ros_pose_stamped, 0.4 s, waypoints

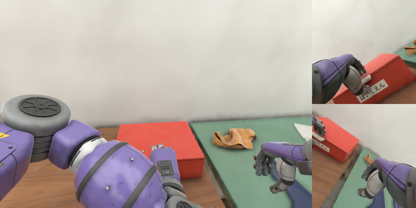R 491 -224 133, 0 0 -100, 98 17 0, 30, tips 15 24 124, 21 69 125, 4 69 125, -12 70 121. L 519 36 105, 59 15 -79, -77 -19 -61, 38, tips 15 -21 124, 21 -74 125, 4 -73 125, -13 -74 121. Base. Head 9 26. Camera 203 14 462, 89 14 -44, 15 -99 0
right_pose: {position: {x: 0.4910, y: -0.2239, z: 0.1334}, orientation: {x: -0.642, y: -0.766, z: 0.001, w: 0.001}}
right_gripper: {position: 0.0301}
right_thumb: {thumb_x: 0.0149, thumb_y: 0.0240, thumb_z: 0.1241}
right_index: {index_x: 0.0208, index_y: 0.0691, index_z: 0.1253}
right_middle: {middle_x: 0.0037, middle_y: 0.0691, middle_z: 0.1254}
right_ring: {ring_x: -0.0124, ring_y: 0.0696, ring_z: 0.1215}
left_pose: {position: {x: 0.5194, y: 0.0363, z: 0.1048}, orientation: {x: -0.746, y: 0.583, z: -0.198, w: 0.254}}
left_gripper: {position: 0.0376}
left_thumb: {thumb_x: 0.0150, thumb_y: -0.0206, thumb_z: 0.1242}
left_index: {index_x: 0.0209, index_y: -0.0736, index_z: 0.1250}
left_middle: {middle_x: 0.0043, middle_y: -0.0728, middle_z: 0.1252}
left_ring: {ring_x: -0.0125, ring_y: -0.0738, ring_z: 0.1215}
base: {forward: 0.0000, left: 0.0000, turn_left: 0.000}
head: {pan: 0.151, tilt: 0.451}

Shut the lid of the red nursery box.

right_pose: {position: {x: 0.4906, y: -0.2232, z: 0.1331}, orientation: {x: -0.649, y: -0.761, z: 0.002, w: 0.001}}
right_gripper: {position: 0.0307}
right_thumb: {thumb_x: 0.0148, thumb_y: 0.0238, thumb_z: 0.1241}
right_index: {index_x: 0.0212, index_y: 0.0699, index_z: 0.1258}
right_middle: {middle_x: 0.0037, middle_y: 0.0692, middle_z: 0.1254}
right_ring: {ring_x: -0.0124, ring_y: 0.0696, ring_z: 0.1214}
left_pose: {position: {x: 0.5134, y: 0.0354, z: 0.1068}, orientation: {x: -0.750, y: 0.585, z: -0.191, w: 0.243}}
left_gripper: {position: 0.0371}
left_thumb: {thumb_x: 0.0150, thumb_y: -0.0207, thumb_z: 0.1242}
left_index: {index_x: 0.0208, index_y: -0.0730, index_z: 0.1249}
left_middle: {middle_x: 0.0043, middle_y: -0.0725, middle_z: 0.1251}
left_ring: {ring_x: -0.0125, ring_y: -0.0737, ring_z: 0.1215}
base: {forward: 0.0000, left: 0.0001, turn_left: 0.000}
